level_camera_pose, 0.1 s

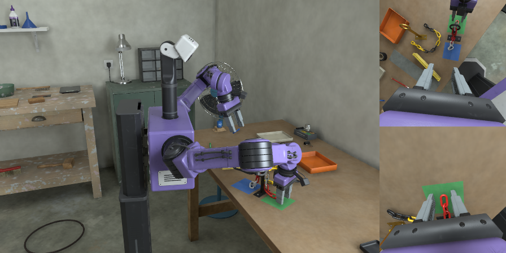R 367 711 1119, 2 99 14, -73 11 -67, 40. L 197 476 1309, 35 93 -8, -72 21 -66, 45. Base. Camera 1536, 0 34 94, 100 1 0
R592678530502599514427511433040 L549619577535593492428521434045 B500500500

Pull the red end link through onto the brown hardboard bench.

R593674529
